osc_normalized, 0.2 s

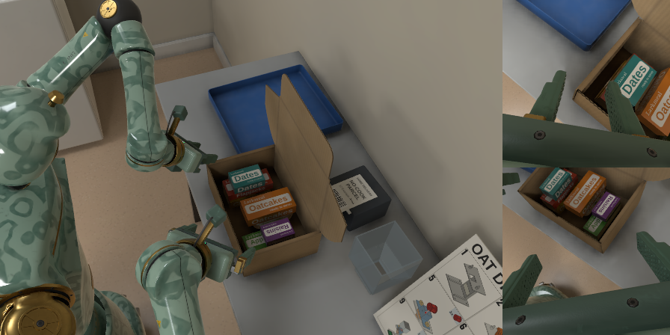R 445 -161 244, 49 50 -72, 72 -70 0, 110. L 492 131 153, 62 35 -70, 49 -87 -1, 46. Base. Camera 352 -578 1005, 21 58 -79, 94 -34 0

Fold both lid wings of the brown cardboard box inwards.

[0.015, -0.007, 0.002, 0.000, 0.000, 0.000, -0.85, 0.006, 0.008, 0.008, 0.000, 0.001, -0.028, 0.07, 0.000, 0.000, 0.000]
